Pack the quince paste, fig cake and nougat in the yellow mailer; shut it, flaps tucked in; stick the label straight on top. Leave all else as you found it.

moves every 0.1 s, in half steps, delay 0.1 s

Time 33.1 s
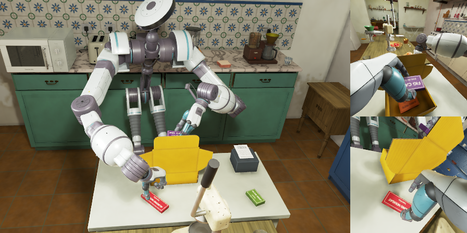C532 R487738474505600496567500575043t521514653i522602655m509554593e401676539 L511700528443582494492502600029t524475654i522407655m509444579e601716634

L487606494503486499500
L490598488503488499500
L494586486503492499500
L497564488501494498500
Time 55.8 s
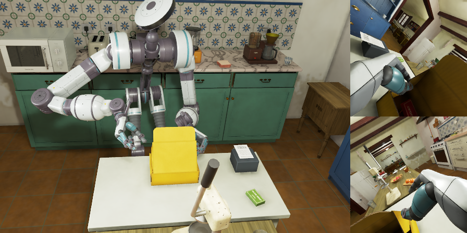C532 R464704519577546456456489411037t521519653i521597655m509555593e325697597 L534730533474526407404500527000t521452654i526434654m509444578e540762695

R532422480509472522500e508436442
R541424489509472522500e525448434
R553436497510474525500e543466425
R564448502509474527500
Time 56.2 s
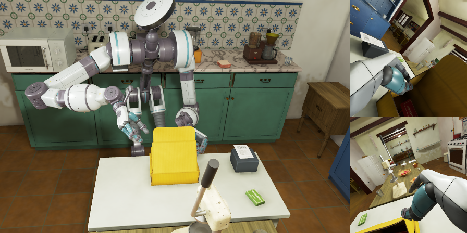C532 R471688516576560476477490403037t521519653i521597655m509555593e327683584 L534730533474526407404500527000t521452654i526434654m509444578e540762694

R575460506507474526500
R586474506507476528500
R595490502507476528500e606492410
R602502496506474525500e609490418
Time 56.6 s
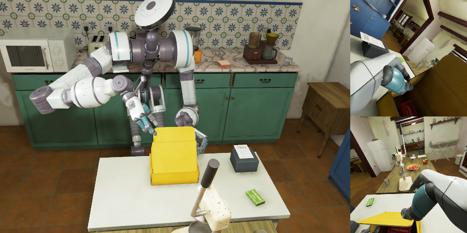C532 R486680518565576493497493400037t521519653i521597655m509555593e343681566 L534730533474526407404500526000t521452654i526434654m509444578e540762694

R600510495505476522500e608494430 Lt507476491i502515494
R595516497505478518500e601496443
R580518499503484512500e583498458
R564518502500488509500
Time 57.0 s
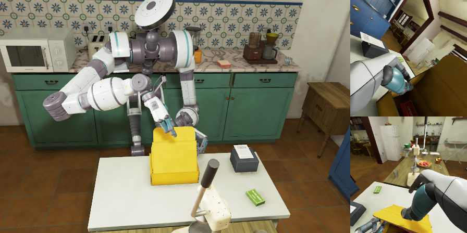C532 R506682518551586507516498401037t521519653i521597655m509555593e366679550 L534730533474526407404500527000t522452654i526434654m509444578e540762694

R549514508499492506500
R542514514501496503500
R528518520
R510520525500500500500
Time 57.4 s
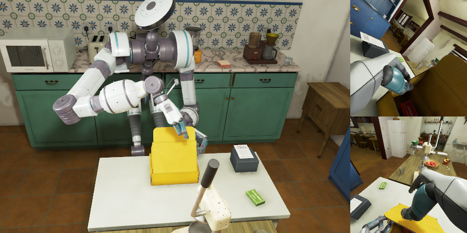C532 R518685520546588511523500403037t521519653i521597655m509555593e379680546 L534730533474526407404500527000t522452654i527434654m509444578e540762694

R496522527497500501500
R495526529496500503500
R497530525494500504500
R498532521493500505500e498506504
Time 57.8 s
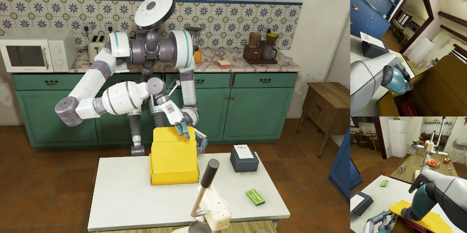C532 R519690525545589509522499403036t522520653i521597655m509555593e379683546 L534731533474527407404500527000t522452654i527434654m509444578e540762694

R498536517492500507500t499498501e501506503 Lt508475490
R499540515491500509500e506508501
R501542512488500512500t497497501
R502542505483500512500t497500500i500499500
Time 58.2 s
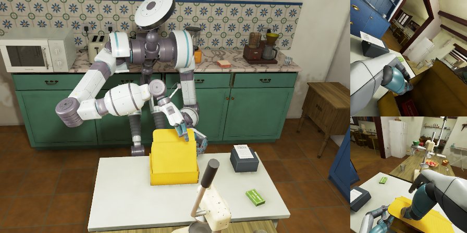C532 R519696529541591504523494403035t523520653i521597655m509555593e380685547 L534731533474527407404500527000t521452654i527434654m509444578e540762694

R504542502479502512500t497505500i500495500
R503542499474502512500t498505500 L498500499
R501538498468502511500i500495500
R500534496466502510500t498505499i500495500 Lt507479492i500513495
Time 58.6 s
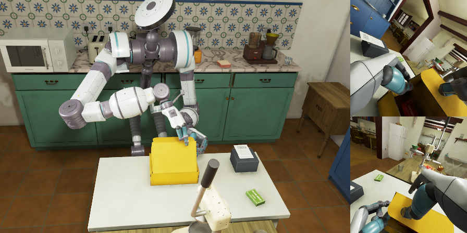C532 R519704529533594490522482404033t523521654i521594655m509555593e383687547 L534731533474527407404500527000t522452654i527434654m509444578e540762694

R501526498472502507500t498505499i501495500e510510503 Lt503491497i500505498
R501518498479502503500t498501500i500499500e504506502 Lt500501500i501500500
Rt499504499i501495499m500500499 Li501499500
R499506497496500500500m500500497
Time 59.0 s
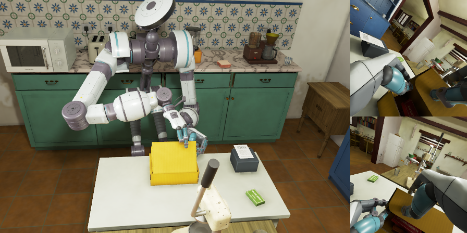C532 R519709528528592471522465409026t523526653i522589655m509555593e385689547 L534731533474527407404500527000t521453654i526433654m509444578e540762694

Rt499504499m500499496 Lt500500499i500499500
Rm500500496 Lt500502500i500498500
Rm500500497 Lt500507500i499494500m500501503
Rm500500497 Lt500507500i498491500m500502508
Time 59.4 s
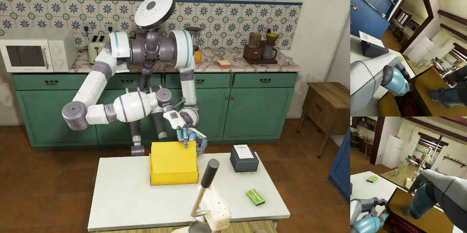C532 R519710528528591470522463410023t523526653i523586654m509554589e385690547 L534731533473528408404500528000t521455653i526431654m509444578e541762694

Lt500504500m500502509
L501500503i499497501m500501509
R501504498497500501500m500500499 L500500513t500503500i499497501m500500503
R500506500496502500500 L502500528t500504500m500500503
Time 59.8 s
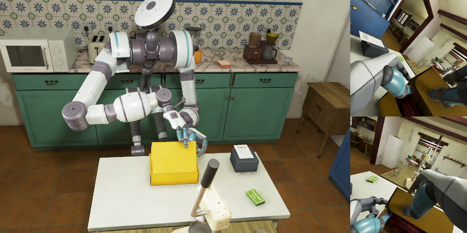C532 R519710528528591470522463410023t523527653i523586654m509554586e385690547 L534731533473528408404500528006t521461654i524422655m509446588e541762694

R500510500494502499500 L512498548m500500503
R498512499492502498500t499504500i500497500m500500499 L529494563e533482569
R497514501491502500500 L557490566498502495500m500499502e565470576
R499516502489502499500 L578490563499504488500e588458581
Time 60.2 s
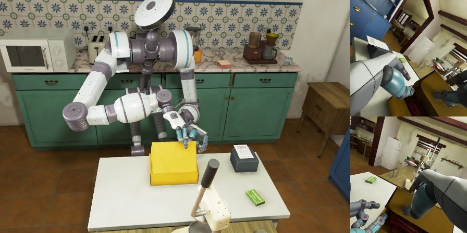C532 R519710528528590466521460411022t523528652i523586654m509554585e385691548 L537730543473528408404500528011t521465654i524420655m509446592e544760705

R500518504487502498500t499504500i500496500m500500499 L586492566498506481500e592446589
R498520508485500499500m500501498 L581492566497508474500e587436596
R498522513485500499500t500503500i500499500 L572496562496510467500e572434591
R498524513483500498500t500501500m500500501 L566500552495510464500e554438582
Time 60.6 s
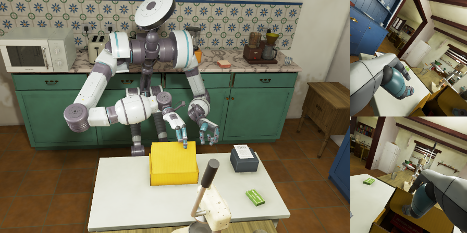C532 R518713530529586458520452415020t522529653i523584654m509555584e385694549 L554728557473530409406513532011t521465654i524420655m509445592e563748723

R498528513480500499500t499500500i500501500 L564508542495510464500e536446569
R497526510479500498500t499499500m500499503 L566514534495510464500e517458557
R497528510479500498500i500501500m500500503 L566516528496510462500e498474546
R499530511479500498500m500500504 L565518523496510462500e481488535
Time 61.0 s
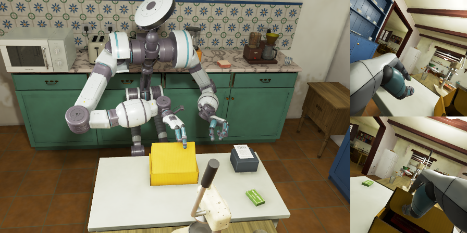C532 R518717533530579446519440422021t523529653i523586654m509554585e385698551 L568729567474534410416539539011t521465654i524420655m509445592e573736739

R498530513479500498500t499499500 L563518522495508464500e465502525
R497528512481500497500m500500503 L560518523497508465500e449516517
R497530512484498497500 L557516524497510465500e435530506
R498526513486498497500t499499500m500500502 L554514522495510464500e426542493
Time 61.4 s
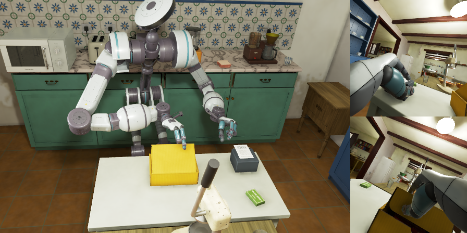C532 R518722535531570436518429432022t523528653i522587655m509554589e385703554 L582733572478539411433561543011t521465654i524420655m509445592e567735745

R498518513494498499500 L553514519495510464500e425548477
R497510512507498499500i500499500 L553516515497510465500
R497504510521498499500i500498500 L551514505496510467500
R496502507531498500500t499502500i500496500m500500499e488488497 L546514493497510470500
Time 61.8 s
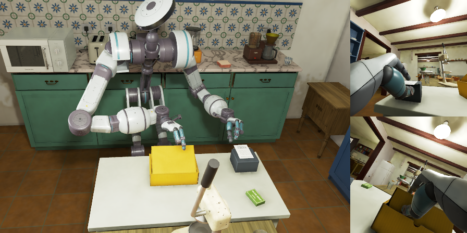C532 R517725538534567434518426435024t522527653i522589655m509554590e385705555 L594736576482542411456577545011t521465654i524420655m509445592e552744741

R496500507534496499500t499500500i500498500m500500502e485482495 L532508480497506479500
R497500510534494499500e481484497 L517502475498502490500
R497508510530494497500e479492503 L503500484
R496512509525496494500i500496499e478494505
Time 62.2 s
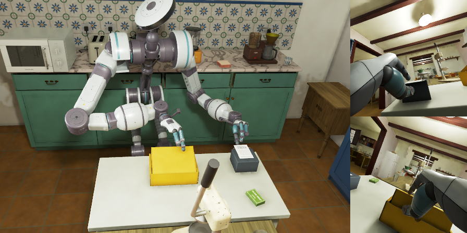C532 R517726541536580452519444420024t521528653i522591655m509554592e381703555 L601738573484542411471584545011t521465654i524420655m509445592e551750731

R496518507523496494500
R496520507521496494500i500495499
R498522504519496494500
R498524504516498494500
